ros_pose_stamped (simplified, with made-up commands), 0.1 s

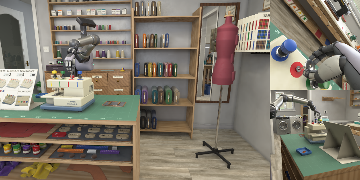R 197 -694 266, 0 0 -100, -8 -100 0, 23, tips 14 22 104, 20 57 105, 6 57 105, -9 35 51. Base. Camera 722 -1871 388, -7 98 -21, 100 8 0
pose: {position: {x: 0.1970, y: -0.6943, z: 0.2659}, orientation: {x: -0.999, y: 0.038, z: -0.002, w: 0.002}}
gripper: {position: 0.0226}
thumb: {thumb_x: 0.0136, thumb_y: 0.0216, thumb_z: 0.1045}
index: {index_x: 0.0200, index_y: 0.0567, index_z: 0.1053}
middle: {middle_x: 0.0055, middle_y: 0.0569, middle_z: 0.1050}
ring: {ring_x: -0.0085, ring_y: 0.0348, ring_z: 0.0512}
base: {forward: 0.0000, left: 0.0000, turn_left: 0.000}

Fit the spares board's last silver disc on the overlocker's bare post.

pose: {position: {x: 0.1962, y: -0.6957, z: 0.2639}, orientation: {x: -0.999, y: 0.038, z: -0.002, w: 0.002}}
gripper: {position: 0.0076}
thumb: {thumb_x: 0.0131, thumb_y: 0.0255, thumb_z: 0.1035}
index: {index_x: 0.0196, index_y: 0.0552, index_z: 0.1044}
middle: {middle_x: 0.0055, middle_y: 0.0556, middle_z: 0.1044}
ring: {ring_x: -0.0085, ring_y: 0.0343, ring_z: 0.0515}
base: {forward: -0.0001, left: 0.0000, turn_left: 0.000}
